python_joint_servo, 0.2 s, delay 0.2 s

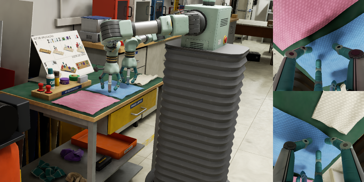R joints 69 4 -91 89 -144 106 54, 438 60 834, 0 0 -100, -100 3 0, 40, tips 0 -28 147, 24 14 147, -24 14 147. L joints 83 47 -110 109 -127 81 41, 445 244 834, 0 0 -100, 100 -4 0, 55, tips 0 50 147, 25 -14 147, -24 -14 147. Torso joints 403. Base. Camera -467 1701 1382, 44 -85 -31, -88 -47 6
right.servo_j([1.210, 0.077, -1.589, 1.556, -2.517, 1.843, 0.943])
right.gripper.move(0.040)
right.move_thumb(0.000, -0.028, 0.147)
right.move_index(0.024, 0.014, 0.147)
right.move_middle(-0.024, 0.014, 0.147)
left.servo_j([1.442, 0.814, -1.914, 1.900, -2.221, 1.411, 0.709])
left.gripper.move(0.055)
left.move_thumb(0.000, 0.050, 0.147)
left.move_index(0.025, -0.014, 0.147)
left.move_middle(-0.024, -0.014, 0.147)
torso.move(0.403)
base.move(0.000, 0.000, 0.000)

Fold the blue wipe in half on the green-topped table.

right.gripper.move(0.054)
right.move_thumb(0.000, -0.049, 0.147)
left.move_middle(-0.025, -0.014, 0.147)
